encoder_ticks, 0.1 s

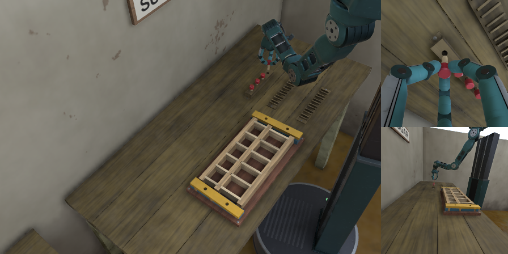R joints 48 22 81 -25 -70 -141, 367 -386 103, 0 -1 -100, -7 100 -1, 14, tips 0 -15 152, 13 8 151, -14 8 152. Torso joints 842. Base. Camera 102 968 1260, 30 -57 -77, -92 -39 -7
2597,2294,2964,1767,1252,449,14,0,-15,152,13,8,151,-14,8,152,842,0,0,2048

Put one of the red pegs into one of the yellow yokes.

2597,2298,2980,1770,1233,439,0,0,5,141,-11,-6,134,11,-7,134,842,0,0,2048
